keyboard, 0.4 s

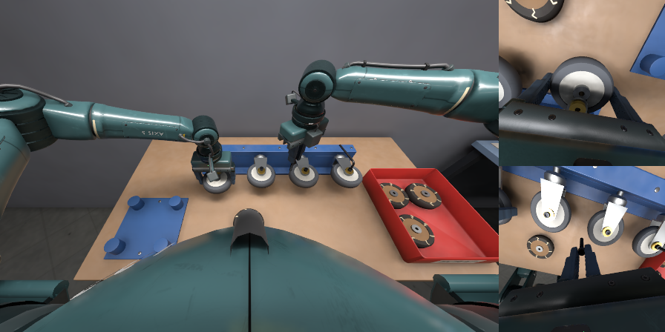R 130 348 327, 0 100 0, 87 0 49, 12. L -110 467 329, 0 100 0, -100 0 0, 99. Base. Head 0 50. Camera 549, 0 77 64, 100 0 0

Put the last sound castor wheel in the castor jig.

R> x12 L> w22 x13
